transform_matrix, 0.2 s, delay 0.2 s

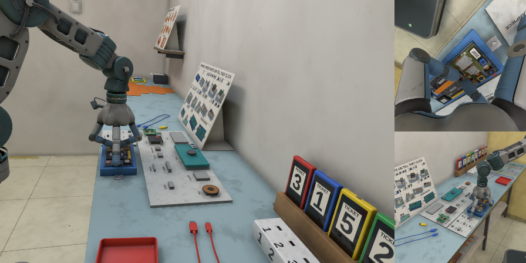R 486 -50 26, -2 -4 -100, 93 -36 0, 10, tips 0 -14 127, 124 0 138, 0 15 128, -124 0 138. Camera 178 -834 389, 60 74 -31, 80 -60 11
matrix: 0.357 0.934 -0.018 0.486 0.933 -0.357 -0.043 -0.050 -0.047 -0.001 -0.999 0.026; gripper: 0.010; thumb: 0.000 -0.014 0.127; index: 0.124 0.000 0.138; middle: 0.000 0.015 0.128; ring: -0.124 0.000 0.138

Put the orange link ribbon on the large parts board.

matrix: 0.357 0.934 -0.015 0.486 0.933 -0.357 -0.043 -0.050 -0.045 0.001 -0.999 0.018; thumb: 0.000 -0.015 0.127; middle: 0.000 0.014 0.127
